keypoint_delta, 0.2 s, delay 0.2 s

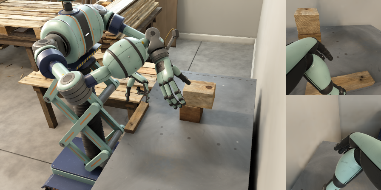R 102 536 763, 62 77 -16, -30 4 -95, 96, tips 15 -13 123, 21 106 124, 4 106 125, -13 107 122. L -79 703 967, -14 80 -58, -95 6 31, 50, tips 15 -2 124, 15 -91 125, 6 -43 75, -10 -40 66. Camera 788, -4 58 82, 100 8 0

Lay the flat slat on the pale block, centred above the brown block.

R500500500t500500500i500500500m500500500 L498509494505500498495500501t500496500i500505500m500500500r500500500
